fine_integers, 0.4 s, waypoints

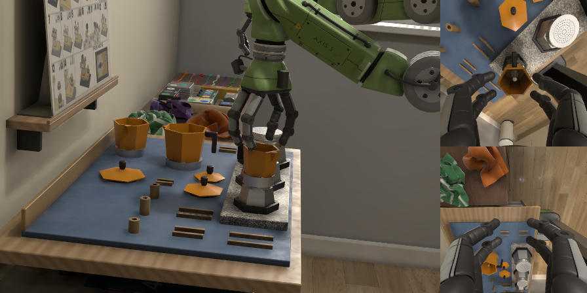R 418 -432 1083, 0 1 -100, -100 -1 0, 45, tips 19 -30 147, 18 31 146, -18 30 147, -18 -30 146. L 376 149 997, 0 0 -100, -70 -72 0, 62, tips 18 39 146, 18 -39 147, -18 -39 146, -18 39 146. Base. Camera 343 1446 1329, 8 -96 -26, -99 -10 8
41766,-43172,108285,-22327,22048,72,4503,1873,-3047,14698,1842,3055,14638,-1842,3037,14672,-1842,-2996,14641,37578,14906,99670,29110,-11803,-4,6241,1802,3920,14627,1842,-3921,14650,-1842,-3919,14647,-1842,3934,14626,0,0,0

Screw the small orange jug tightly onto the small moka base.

41751,-43194,108317,-22325,22049,74,4501,1873,-3052,14695,1842,3027,14630,-1842,3074,14667,-1842,-3026,14634,37612,14872,97952,29087,-11862,-6,4925,1803,3167,14630,1842,-3211,14653,-1842,-3206,14650,-1842,3217,14628,-2,-10,-3
